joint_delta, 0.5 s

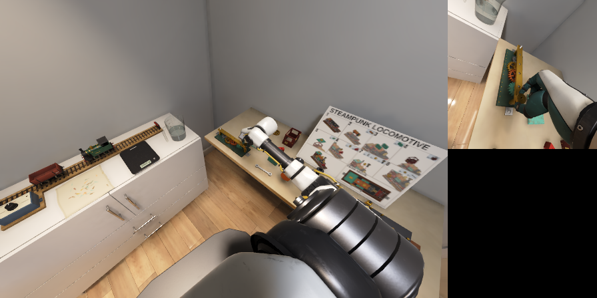R joints 3 45 98 34 -63 18, 465 -473 70, 0 0 -100, 98 -18 0, 10, tips 15 29 124, 16 64 125, 7 45 69, -10 42 62, -22 41 56. Torso joints 435. Base. Head -34 48. Camera 57 -51 676, 55 -38 -75, -57 -82 0

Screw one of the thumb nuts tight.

R500500500500499501505t490498500i509503500m500500499r500500500l500500500 B500500500
